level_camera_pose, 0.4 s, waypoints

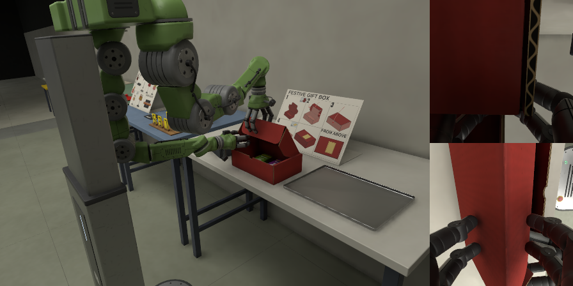R 164 414 1230, 1 100 1, -80 1 -59, 54, tips 18 -34 147, 18 36 146, -18 36 146, -18 -34 146. L 114 480 1298, 81 11 57, -57 -2 82, 8, tips 18 13 146, 18 -11 145, -18 -11 146, -18 13 146. Base. Camera 598, -2 36 93, 100 7 0
R541604558501600501420501441054t500500500i500500500m500500500r500500500 L528620574581511557443498582008t500500500i500500500m500500500r500500500 B500500500

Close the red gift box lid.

Ri500498500m500499500r500501500 L520619569580514558442498581013t500502501i500496502m500497501r500502501
